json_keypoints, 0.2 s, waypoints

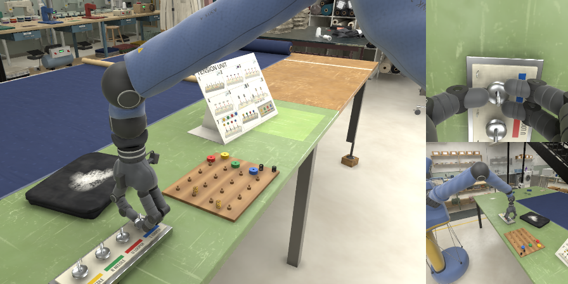R 758 -554 888, -1 0 -100, -98 20 1, 16, tips 0 -21 158, 15 18 159, -15 17 159. Base. Camera 358 16 1422, 31 -85 -43, -94 -35 0
{"arm": {"points": [758.7, -554.1, 1007.6, 775.6, -557.5, 887.5, 740.5, -550.2, 887.7], "thumb": [0.0, -21.2, 157.8], "index": [15.2, 17.5, 159.5], "middle": [-15.2, 16.7, 159.5]}, "base": [0.0, 0.0, 0.000]}

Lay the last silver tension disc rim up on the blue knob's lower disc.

{"arm": {"points": [758.6, -554.2, 1006.5, 775.5, -557.6, 886.4, 740.2, -550.2, 886.6], "thumb": [0.0, -22.2, 157.8], "index": [15.2, 18.5, 159.5], "middle": [-15.2, 17.7, 159.5]}}
